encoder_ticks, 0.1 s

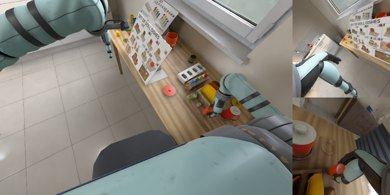R joints -22 55 15 114 125 -136 -89, 192 -465 88, 18 -10 -98, -82 53 -21, 30, tips 13 18 104, 18 60 105, 3 61 105. L joints 92 32 -61 98 93 -117 118, 521 -13 356, 0 0 -100, -100 0 0, 81, tips 13 10 103, 18 -89 104, 3 -89 105. Torso joints 252. Base. Camera 116 -25 649, 42 -18 -89, -33 -94 4
1799,2676,2217,3348,3468,497,1037,30,13,18,104,18,60,105,3,61,105,3094,2413,1350,3161,3112,717,3392,81,13,10,103,18,-89,104,3,-89,105,252,0,0,2048

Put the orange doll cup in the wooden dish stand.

1811,2649,2205,3329,3435,496,1020,15,13,29,102,18,54,104,4,57,104,3094,2414,1350,3162,3112,717,3392,81,13,10,103,18,-89,104,3,-89,105,252,0,0,2048
